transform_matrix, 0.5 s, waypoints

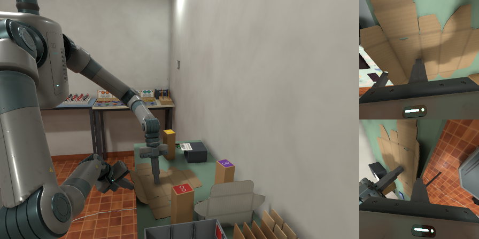R 366 -38 31, 48 50 -72, -79 -11 -61, 0. L 484 3 17, 6 -34 -94, 99 13 2, 0. Base. Camera 381 -886 619, 21 93 -31, 98 -21 3
right matrix: 0.385 -0.786 0.484 0.366 -0.859 -0.114 0.499 -0.038 -0.337 -0.608 -0.719 0.031; gripper: 0.000
left matrix: -0.114 0.992 0.059 0.484 0.933 0.127 -0.338 0.003 -0.342 0.017 -0.939 0.017; gripper: 0.000
base: 0.000 0.000 0.000

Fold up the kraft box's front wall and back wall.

right matrix: 0.333 -0.868 0.368 0.412 -0.866 -0.127 0.484 -0.032 -0.373 -0.480 -0.794 0.048
left matrix: -0.116 0.992 0.046 0.480 0.934 0.125 -0.335 0.003 -0.338 0.004 -0.941 0.006
